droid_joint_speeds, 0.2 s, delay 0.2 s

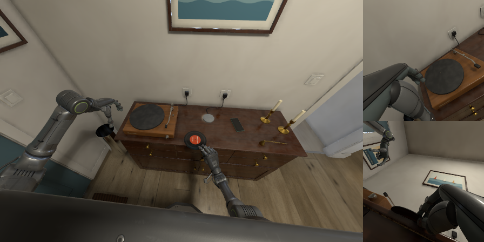R joints 9 -2 38 152 -75 -160, 569 -92 810, 84 52 -18, 15 10 98, 0, tips 18 48 148, 27 64 149, 7 63 149, -11 49 70, -25 48 64. L joints 13 50 123 41 -87 29, 571 439 1094, 5 0 -100, -100 -1 -5, 105, tips 18 7 148, 28 -113 149, 7 -117 149, -12 -47 79, -26 -46 71. Torso joints 886. Camera 132 10 1611, 65 6 -76, 10 -100 0

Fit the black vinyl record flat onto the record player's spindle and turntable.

[-0.31, -0.04, 0.88, -0.22, 0.31, 0.48, 1.00, 0.000, 0.000, 0.000, 0.000, 0.000, 0.000, 0.000, 0.000, 0.000, -0.002, 0.002, -0.005, 0.000, 0.000, 0.000, -0.25, -0.57, 0.06, -0.70, 0.71, -0.05, 0.29, 0.001, -0.012, 0.001, 0.000, 0.036, 0.000, 0.000, 0.037, 0.000, 0.000, 0.000, 0.000, 0.000, 0.000, 0.000, 0.000]
